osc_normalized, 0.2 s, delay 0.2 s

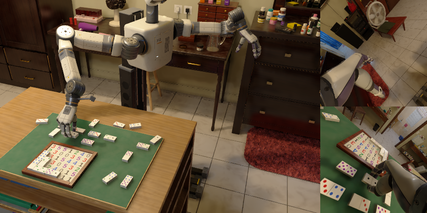R 103 -705 873, 1 -3 -100, 31 -95 3, 24, tips 15 24 125, 24 63 126, 6 63 126, -10 41 61, -21 39 55. L 569 214 1110, 0 0 -100, -100 0 0, 96, tips 15 12 123, 21 -106 124, 4 -106 125, -13 -107 122, -28 -104 102. Base. Camera 1151 -1399 1814, -50 67 -55, 80 60 2

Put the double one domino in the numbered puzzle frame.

[0.037, -0.035, 0.061, -0.007, -0.001, 0.000, 0.80, 0.000, 0.000, 0.000, 0.000, 0.000, 0.000, 0.000, 0.000, 0.000, 0.000, 0.003, -0.006, -0.001, 0.003, -0.007, 0.000, 0.000, 0.000, 0.000, 0.000, 0.000, -1.00, 0.000, 0.000, 0.000, 0.000, 0.000, 0.000, 0.000, 0.000, 0.000, 0.000, 0.000, 0.000, 0.000, 0.000, 0.000, 0.000, 0.000, 0.000]
